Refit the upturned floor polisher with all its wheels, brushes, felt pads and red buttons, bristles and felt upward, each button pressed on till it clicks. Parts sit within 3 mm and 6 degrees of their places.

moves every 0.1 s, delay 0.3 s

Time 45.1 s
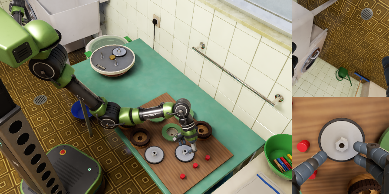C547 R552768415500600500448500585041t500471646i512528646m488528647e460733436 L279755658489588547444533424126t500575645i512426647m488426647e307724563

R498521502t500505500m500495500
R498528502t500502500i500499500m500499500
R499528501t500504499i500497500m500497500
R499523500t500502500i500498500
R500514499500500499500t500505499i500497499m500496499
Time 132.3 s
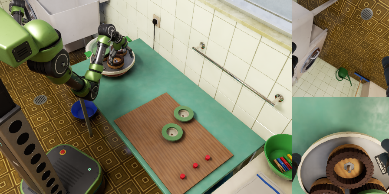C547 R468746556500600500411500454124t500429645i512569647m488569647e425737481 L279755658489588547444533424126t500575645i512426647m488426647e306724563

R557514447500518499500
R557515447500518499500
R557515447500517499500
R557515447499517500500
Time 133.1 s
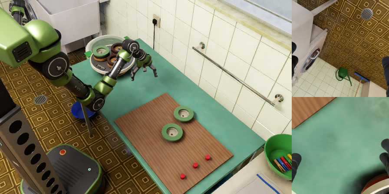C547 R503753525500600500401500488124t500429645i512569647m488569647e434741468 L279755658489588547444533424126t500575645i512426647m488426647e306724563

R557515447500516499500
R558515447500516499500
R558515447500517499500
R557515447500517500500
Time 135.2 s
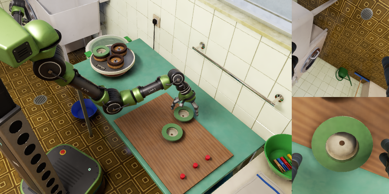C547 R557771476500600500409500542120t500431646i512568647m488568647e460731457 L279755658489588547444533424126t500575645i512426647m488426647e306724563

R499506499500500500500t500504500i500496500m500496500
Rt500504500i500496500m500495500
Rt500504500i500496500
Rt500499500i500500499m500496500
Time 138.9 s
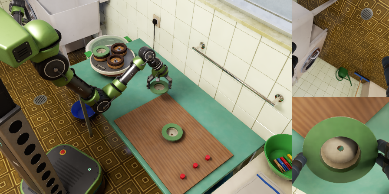C547 R521755510501600499400501507103t500440646i512560647m488560647e442739465 L279755658489588547444533424126t500575645i512426647m488426647e306724563

R444482549500485501500
R444482550500485501500
R444483549501483501500
R444484549501482501500
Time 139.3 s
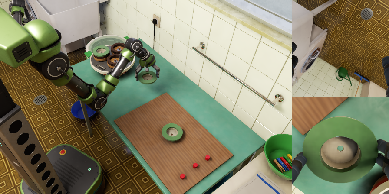C547 R506751524501600500400501493103t500440646i512560647m488560647e436739470 L279755658489588547444533424126t500575645i512426647m488426647e306724563

R444485549501483501500
R444487550500485500500
R444489550500486500500
R444490550500486500500
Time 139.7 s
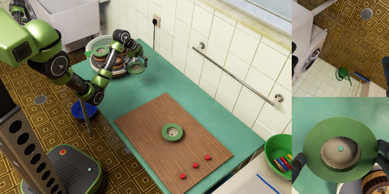C547 R487745541500600500403500475103t500440646i512560647m488560647e432738477 L279755658489588547444533424126t500575645i512426647m488426647e306724563

R445492548501486501500
R449494545501487501500
R460503535501490501500
R473512524501493500500
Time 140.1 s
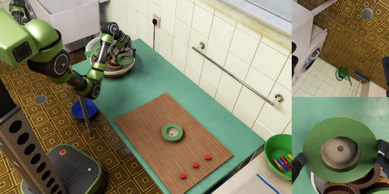C547 R470742557501600499409500460103t500440646i512560647m488560647e427735485 L279755658489588547444533424126t500575645i512426647m488426647e306724563

R485518512
R494519504
R498514500
hold
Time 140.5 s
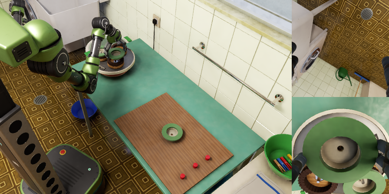C547 R456742570500600500414500449103t500440646i512560647m488560647e422733491 L278755658489588547444533424126t500575645i512426647m488426647e307724563

hold
hold
hold
R501501499i500487501
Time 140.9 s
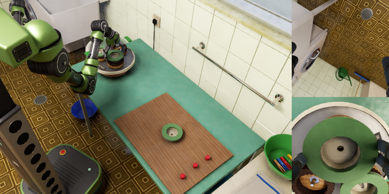C547 R455747571500600500415500448103t500440646i512560647m488560647e421734489 L279755658489588547444533424126t500575645i512426647m488426647e307724563

R501502499
R501504499
R501506499
R500508499
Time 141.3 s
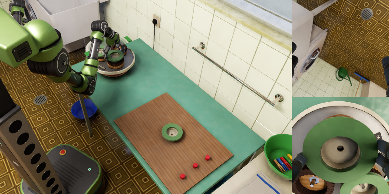C547 R455747571500600500415500448103t500440646i512560647m488560647e421734489 L279755658489588547444533424126t500575645i512426647m488426647e307724563

R500510498
R500510498
R500509498
hold
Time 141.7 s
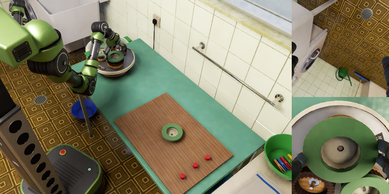C547 R455749571500600500415500448103t500440646i512560647m488560647e421734488 L279755658489588547444533424126t500575645i512426647m488426647e307724563

R500503499
hold
hold
hold
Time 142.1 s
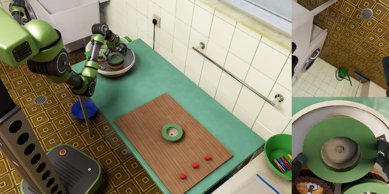C547 R455752571500600500415500448103t500440646i512560647m488560647e421735487 L279755658489588547444533424126t500575645i512426647m488426647e307724563

Rt500513501i500490501m500489501
Rt500504501i500497501m500496501
Rt500499500i500501500m500501500
Rt500498500i500502500m500502500
Rt500497500i500503500m500503500
Rt500496500i500504500m500504500
Rt500491500i500507500m500507500
Rt500493500m500506500
Rt500496500
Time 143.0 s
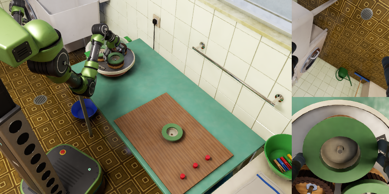C547 R455752571500600500415500448107t500438645i512562647m488562647e421735487 L279755658489588547444533424126t500575645i512426647m488426647e307724563

hold
R501499498
R501494498
R501488497
R505479492500501500500
R510474484500504500500
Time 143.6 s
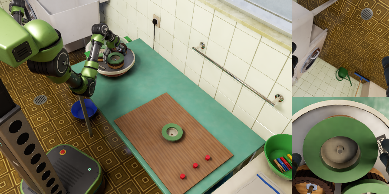C547 R455752571500600500415500448123t500429645i512569646m488570647e421735487 L279755658489588547444533424126t500575645i512426647m488426647e307724563

R520479468500508500500
R530486454500512501500
R538495442500514501500
R541499437500515500500
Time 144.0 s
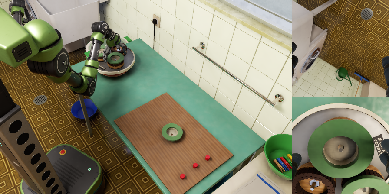C547 R456748570500600500414500449123t500429645i512569646m488570647e421735488 L279755658489588547444533424126t500575645i512426647m488426647e307724563

R542503435499515500500
R541505436499514500500
R541507437499516500500
R540510438499518500500
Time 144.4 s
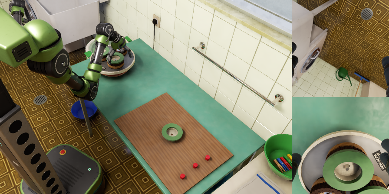C547 R466744555500600501408500460123t500429645i512569646m488570647e424738481 L279755658489588547444533424126t500575645i512426647m488426647e307724563

R540512438500519500500
R541513437500519500500
R541514436500518499500
R541514436499517499500
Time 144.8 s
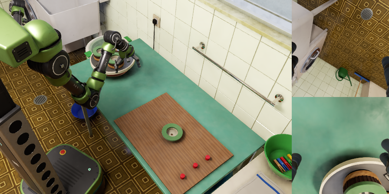C547 R478746536500600500403500476123t500429645i512569646m488570647e426741471 L279755658489588547444533424126t500575645i512426647m488426647e306724563

R541515436499517499500
R541515436499517500500
R542515436500517500500
R542515436500517500500
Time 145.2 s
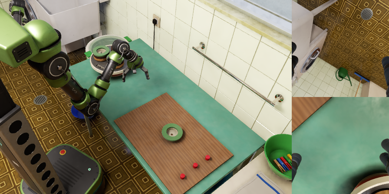C547 R490751517500600501400500495123t500429645i512569646m488569647e427744462 L279755658489588547444533424126t500575645i512426647m488426647e306724563

R541515437500516500500
R541515437499516499500
R541515436499517499500
R541514436499517499500
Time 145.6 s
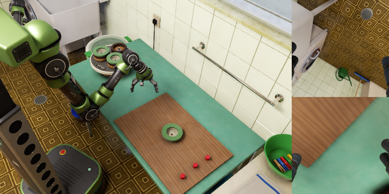C547 R503755498499600500401499513123t500429645i512569646m488569647e428745455 L279755658489588547444533424126t500575645i512426647m488426647e306724563

R541514436499517500500
R541514436500517500500
R541515436500517500500
R541514437500517499500
